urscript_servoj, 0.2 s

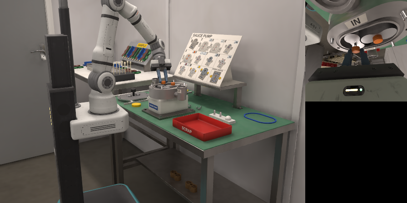R joints -15 8 129 -38 69 -41, 390 -41 187, -14 -63 -76, 98 -21 -1, 23. Torso joints 420. Base. Camera -307 -1525 529, 38 89 -27, 92 -40 -2
servoj([-0.2680, 0.1353, 2.2485, -0.6554, 1.2124, -0.7159])
rq_move(202)
set_torso([0.420])
set_base([0.000, 0.000, 0.0000])

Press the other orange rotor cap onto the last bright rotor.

servoj([-0.2676, 0.1365, 2.2521, -0.6565, 1.2077, -0.7131])
rq_move(221)
